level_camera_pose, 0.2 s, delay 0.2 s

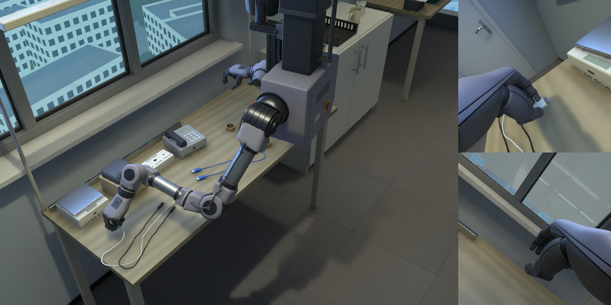R -46 1142 1980, -42 87 26, -74 -50 45, 28, tips 15 25 124, 22 68 126, 5 68 125, -11 40 66, -27 38 60. L -481 1282 1206, -5 100 1, 67 3 74, 12, tips 15 -32 125, 22 -59 125, 5 -58 125, -12 -43 56, -28 -40 51. Base. Camera 1339, -3 62 78, 100 4 0
R489785745458587526426450545028t500500500i500500500m500500500r500500500l500500500 L380821552495600501567503574012t500500500i500500500m500500500r500500500l500500500 B500500500

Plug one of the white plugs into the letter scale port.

R488785745458587526426450545028l500499500 L377821554495600501567503574000t504469487i499516494m500516491
